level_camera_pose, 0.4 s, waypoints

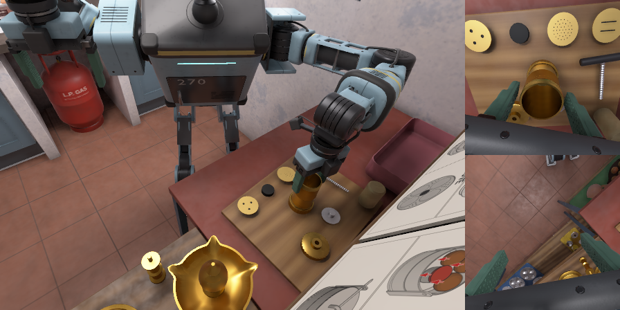R -313 305 469, 0 100 0, 99 0 11, 110. L 214 519 394, -1 100 -1, 90 1 43, 68. Base. Camera 628, 3 74 68, 100 -5 0
R422576367500600500599500511110 L553630348499600499590501543068 B500500500

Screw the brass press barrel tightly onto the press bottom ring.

L553630348499600499517501599068
